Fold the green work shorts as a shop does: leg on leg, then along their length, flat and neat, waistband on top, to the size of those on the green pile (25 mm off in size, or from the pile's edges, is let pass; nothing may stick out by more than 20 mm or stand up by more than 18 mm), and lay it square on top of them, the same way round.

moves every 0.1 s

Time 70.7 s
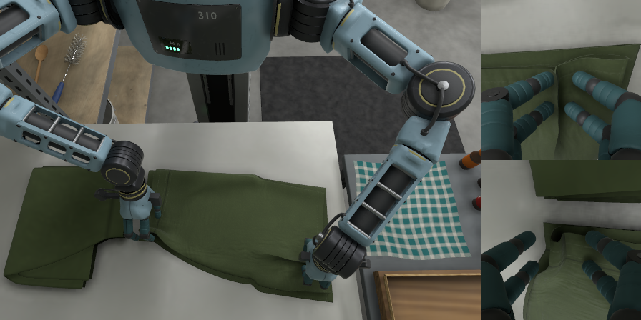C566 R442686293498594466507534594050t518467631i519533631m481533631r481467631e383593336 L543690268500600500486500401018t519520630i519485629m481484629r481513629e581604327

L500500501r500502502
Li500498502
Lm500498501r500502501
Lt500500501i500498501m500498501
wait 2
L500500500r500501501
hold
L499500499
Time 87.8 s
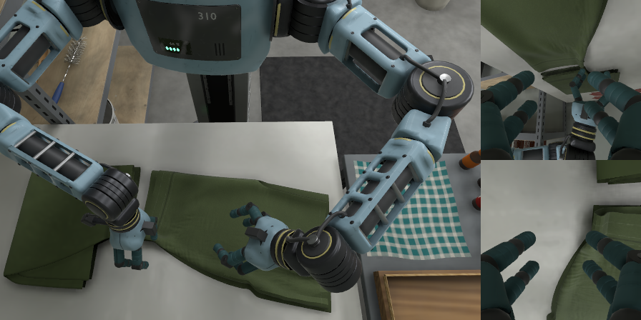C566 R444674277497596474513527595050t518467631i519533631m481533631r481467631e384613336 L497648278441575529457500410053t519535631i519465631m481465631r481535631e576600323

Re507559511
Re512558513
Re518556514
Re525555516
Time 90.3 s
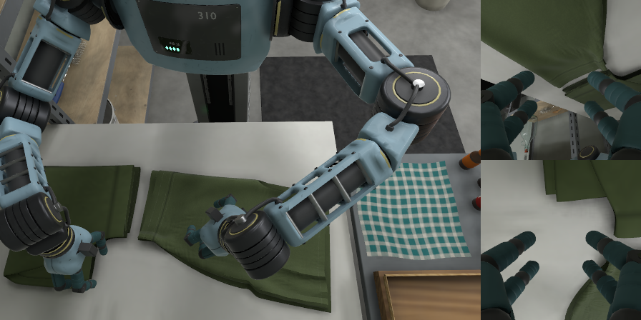C566 R420664267498598481510519598050t518467631i519533631m481533631r481467631e385633341 L485650285465588532428497430053t519535631i519465631m481465631r481535631e564596317

R476490490 L481506510493514493500
R478491490 L480507511493515493500
R479492491 L480507511493515493500
R480492491 L479508511493515493500
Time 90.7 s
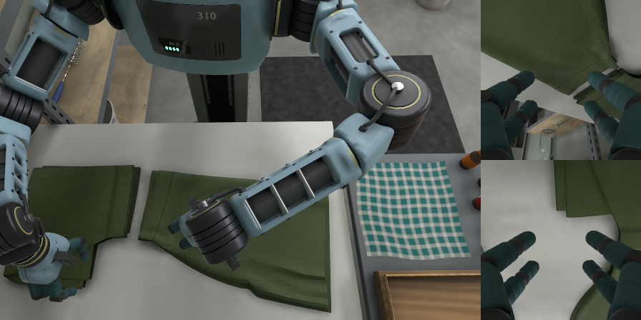C566 R412661263499598482510518598050t518467631i519533631m481533631r481467631e384630341 L478653289478593530417498444053t519535631i519465631m481465631r481535631e556594314

R480493492 L479508511493515493500
R482493492 L479509511493515494500
R484493493 L479509511493515496500
R486494494 L479510511493514498500
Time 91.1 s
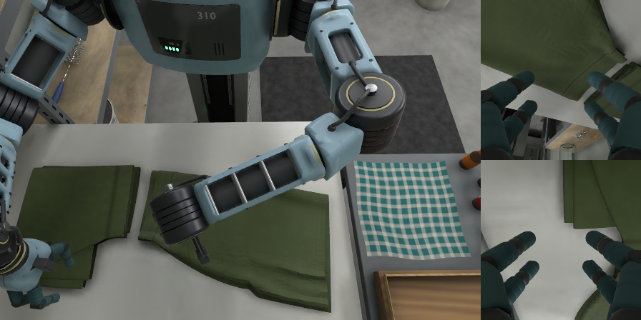C566 R406659261499598482510518598050t518467631i519533631m481533631r481467631e383628340 L471656292489596525408500460053t519535631i519465631m481465631r481535631e547593313

R487495495 L480512510493514499500
R488496495 L480513510493514499500
R490497496 L480514510493513499500
R491497497 L480515510493513499500
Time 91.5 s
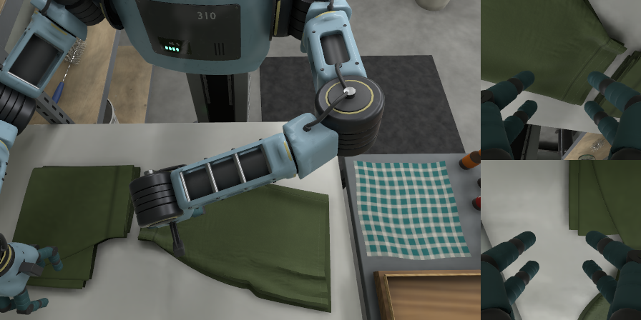C566 R402658259499598482510518598050t518467631i519533631m481533631r481467631e383626340 L465661295493598518403498475053t519535631i519465631m481465631r481535631e540594312

R493498498 L480515510493512499500
R494498498 L481516510493512499500
R496498499 L482516509493512499500
L483516509494512499500
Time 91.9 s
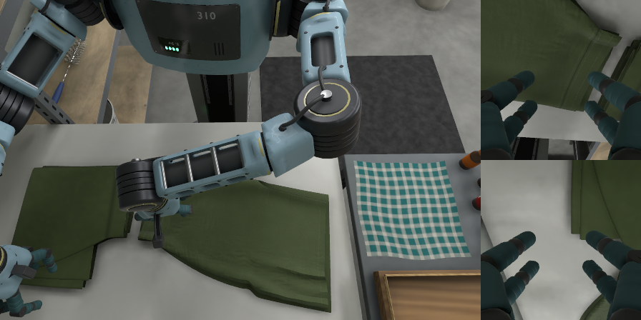C566 R400658258498598482510518598050t518467631i519533631m481533631r481467631e382625340 L458666298497599511401498489053t519535631i519465631m481465631r481535631e533595312

R499499500 L483515508494511499500
L484514508495510499500
L486514507495509499500
L487513507495509499500
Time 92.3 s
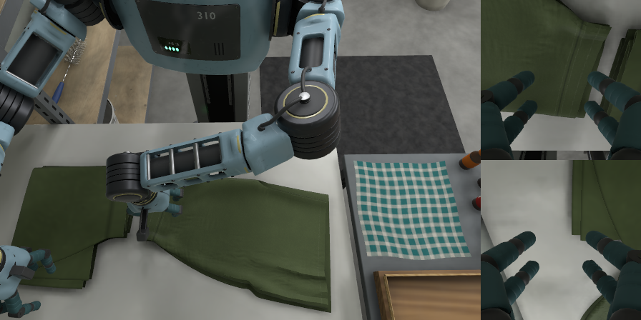C566 R399658258498598482510518598050t518467631i519533631m481533631r481467631e382625340 L453672301499600506400499501053t519535631i519465631m481465631r481535631e527597312

L488512507495508500500
L489511506496507500500
L490510505496506500500
L493507504
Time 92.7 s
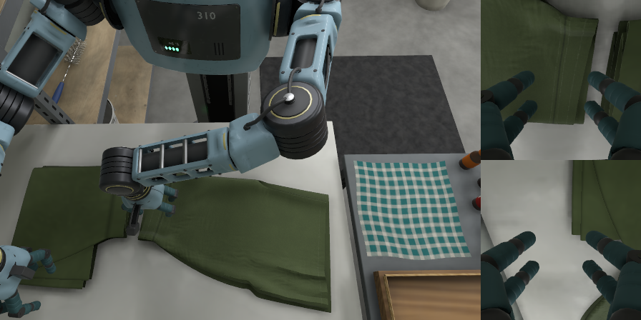C566 R399658258498598482510518598050t518467631i519533631m481533631r481467631e382625340 L449676302500600501400500509053t519535631i519465631m481465631r481535631e522598313

L497503503499503500500
hold
hold
hold
hold
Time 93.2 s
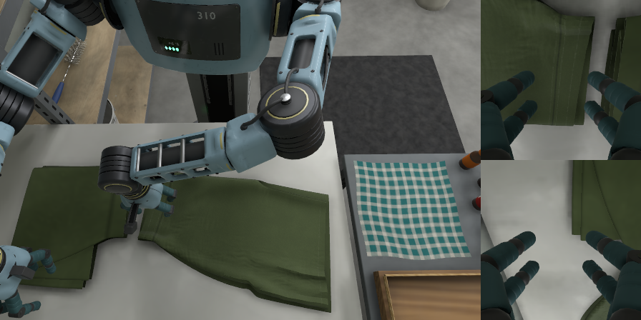C566 R399658258498598482510518598050t518467631i519533631m481533631r481467631e382625340 L448676303500600501401500511053t519535631i519465631m481465631r481535631e521599313

hold
R502499501 L502500500
R503499501
hold
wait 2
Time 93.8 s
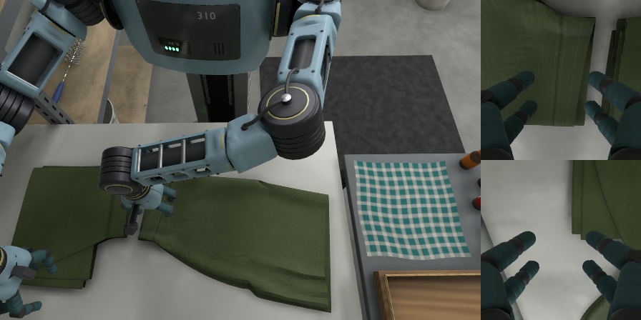C566 R400658258498598482510518598050t518467631i519533631m481533631r481467631e383625339 L448676302500600501401500511053t519535631i519465631m481465631r481535631e521599313

hold
L503501502
L504504503
L506507504
L506508504
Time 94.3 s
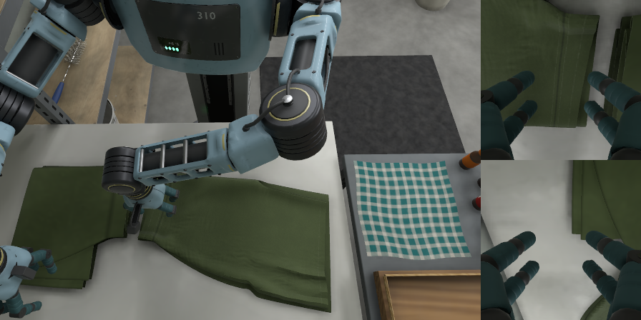C566 R400658258498598482510518598050t518467631i519533631m481533631r481467631e383625339 L449678303500600501401500511053t519535631i519465631m481465631r481535631e522599313

L506510505499501500500
L506511505
L506512504
L506513504500501500500
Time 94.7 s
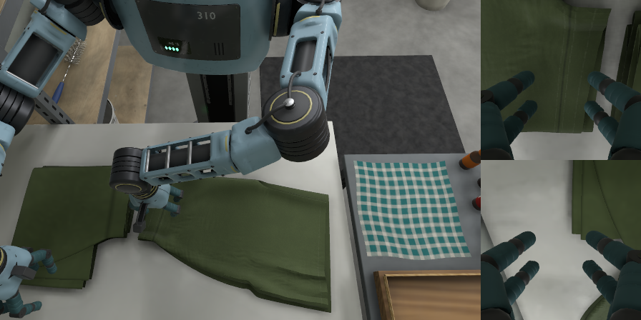C566 R400658258498598482510518598050t518467631i519533631m481533631r481467631e383625339 L451682304500600500401500512053t519535631i519465631m481465631r481535631e523600313

L504513503
L503513503
L502512502
L502511501
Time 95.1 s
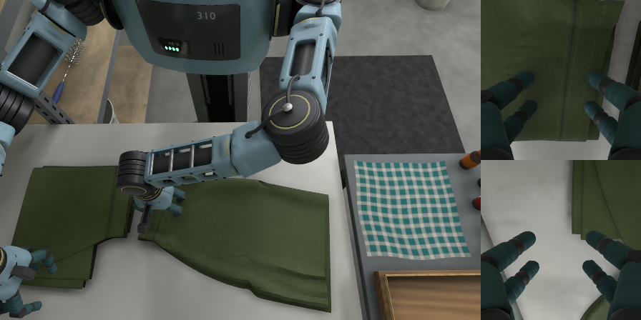C566 R400658258498598482510518598050t518467631i519533631m481533631r481467631e383625339 L452686305500600500401500513053t519535631i519465631m481465631r481535631e523603313

L502510501
L501508501
L501505501
L501502501
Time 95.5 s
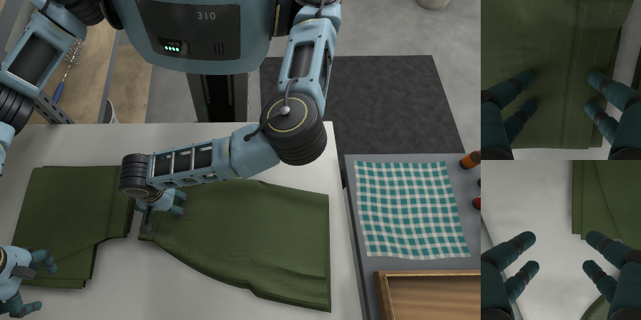C566 R400658258498598482510518598050t518467631i519533631m481533631r481467631e383625339 L452689305500600500401500513053t519535631i519465631m481465631r481535631e522604313

hold
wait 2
L501500501
L501502501
L501503501
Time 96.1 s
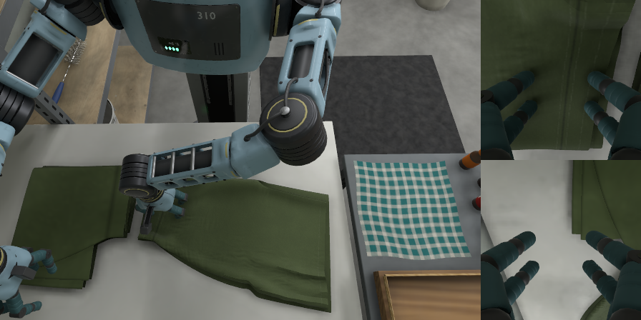C566 R400658258498598482510518598050t518467631i519533631m481533631r481467631e383625339 L452689305500600500401500513053t519535631i519465631m481465631r481535631e522605313

L501503501
L501503501
L501503501
hold
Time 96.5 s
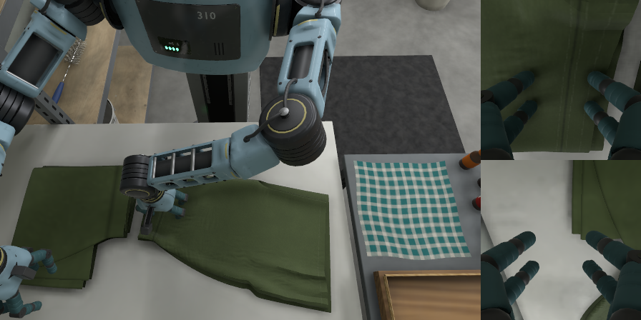C566 R400658258498598482510518598050t518467631i519533631m481533631r481467631e383625339 L452690305500600500401500513053t519535631i519465631m481465631r481535631e522605313

hold
hold
R501499501
L501502501
hold
Lr500500501
Lt500501501
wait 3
Lt500495500i500505500m500505500r500495500
hold
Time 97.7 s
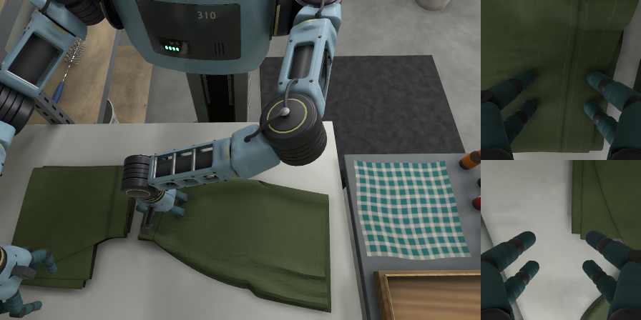C566 R400658258498598482510518598050t518467631i519533631m481533631r481467631e383625339 L452690305499600500401499513052t519534632i519466631m481465631r481534631e522605313

Lt500495499i500505500m500505500
Lt500494500i500505500m500505500r500495500
Li500505500m500505500r500495500
Lt500495500i500505500m500505500r500495500
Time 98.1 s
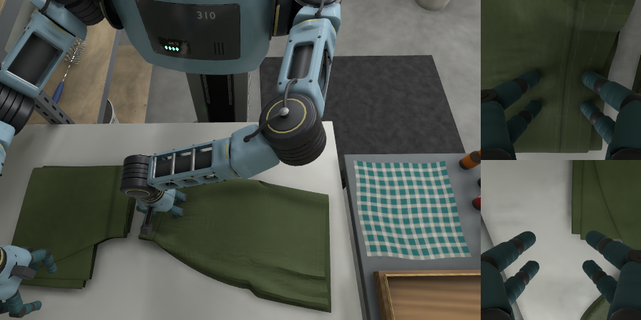C566 R400658258498598482510518598050t518467631i519533631m481533631r481467631e383625339 L452690305499600500401499513041t518529631i519471631m481471631r481530631e522605313

Lt500495500i500505500m500505500r500495500
Lt500494500i500505500m500505500r500495500
Li500505500m500505500r500494500
Lt500494500i500505500m500505500
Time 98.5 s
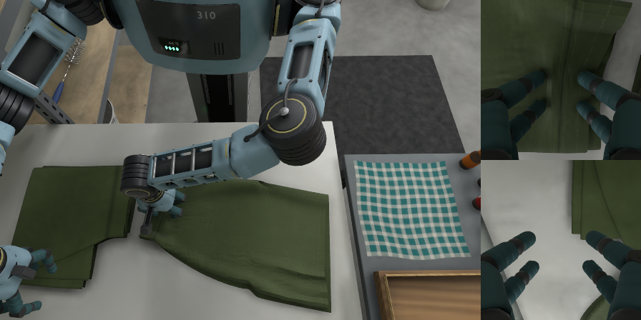C566 R400658258498598482510518598050t518467631i519533631m481533631r481467631e383625339 L452690305499600500401499513031t518524631i519476631m481476631r481526631e522605313

Lt500494500i500505500m500505500r500494500
Lt500494500i500505500m500505500r500494500
Lt500494500i500505500m500505500
Lt500494500i500505500m500506500r500494500
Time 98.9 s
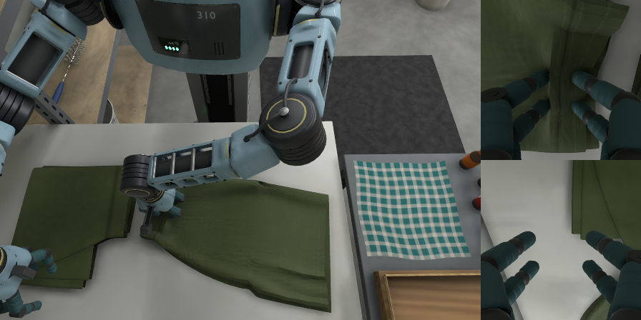C566 R400658258498598482510518598050t518467631i519533631m481533631r481467631e383625339 L452690305499600500401499513022t518519632i519481631m481480631r481521631e522605313

Lt500493500i500505500m500506500r500494500
Lt500493499i500506499m500506499r500494499
Lt500498499i500506499m500507499r500494499
Li500506499m500507499r500494499
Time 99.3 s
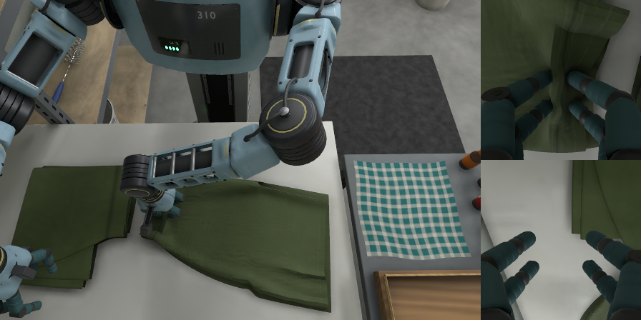C566 R400657258498598482510518598050t518467631i519533631m481533631r481467631e383625339 L452690305500600500401500513014t518514632i519484632m481484632r481517631e522605313

Li500506500
Li500506500m500507500r500495500
L501502501i500507499m500502499r500495500
Li500503499r500494500
Lr500493500
Lt500495498i500510496m500510496r500491496
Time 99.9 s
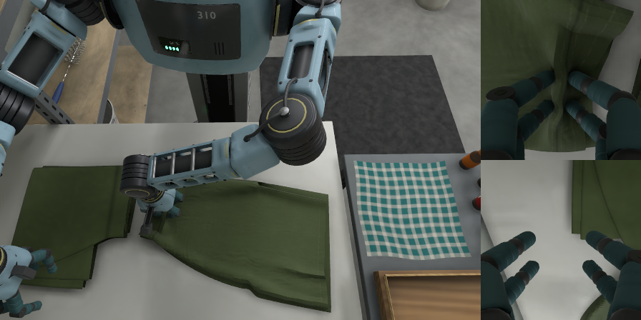C566 R400658258498598482510518598050t518467631i519533631m481533631r481467631e383625339 L452690305500600500401500513013t518515631i519486632m481485632r481513632e522605313

Lt500484493i500528486m500527487r500475487
Lt500475486i500539473m500539474r500464474
Lt500474484i500539469m500539470r500462470
Lt500476486
Li500537471m500538471
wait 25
L501500501
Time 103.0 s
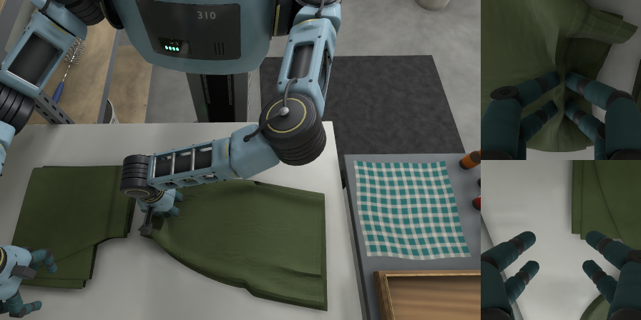C566 R400657258498598482510518598050t518467631i519533631m481533631r481467631e383625339 L452690305500600500401500513001t518510629i519493630m481490630r481509630e522605313

L501497501
L501494501
L500491501
L500488501499501500500
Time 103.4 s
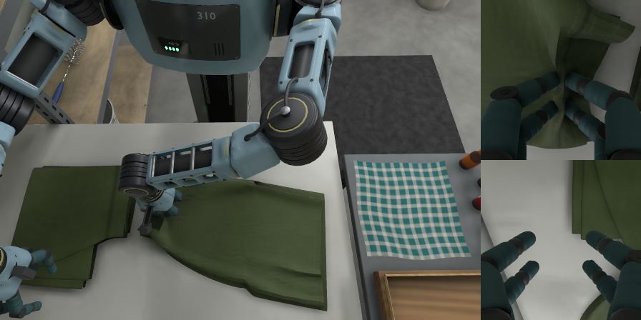C566 R400658258498598482510518598050t518467631i519533631m481533631r481467631e383625339 L452688305500600500401500513000t518510629i519493630m481491630r481509630e522604313

L500485501
R501499502 L500484501
L499483501
L499483501
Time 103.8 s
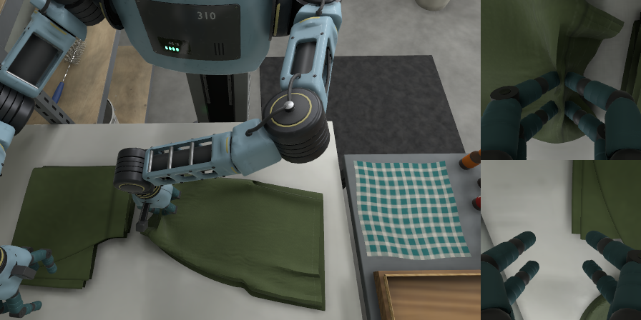C566 R400658258498598482510518598050t518467631i519533631m481533631r481467631e383625339 L452683305500600499401500513000t518510629i519493630m481491630r481509630e523602313

L499483501
L500483501
L500483501
L500483501
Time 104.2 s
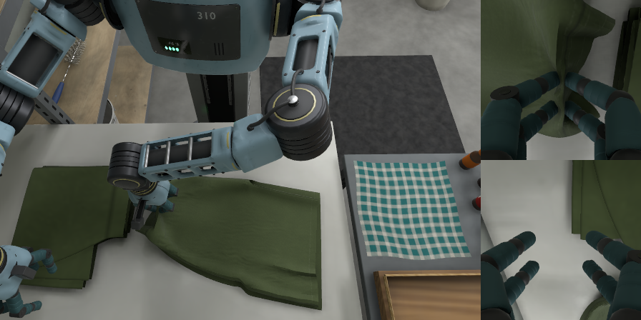C566 R400658258498598482510518598050t518467631i519533631m481533631r481467631e383625339 L451677305500600499401500513000t518510629i519493630m481491630r481509630e523599313

L500484501
L500485501
L500487501
L500488501500501501500
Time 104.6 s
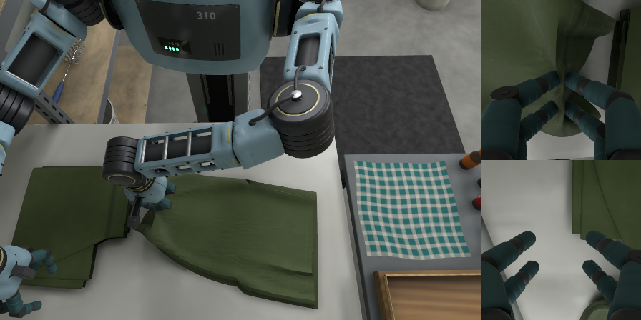C566 R400658258498598482510518598050t518467631i519533631m481533631r481467631e383625339 L451673305500600499401500514000t518510629i519493630m481491630r481509630e524597313

L500490501
L500493501
L501496501500500500500
hold
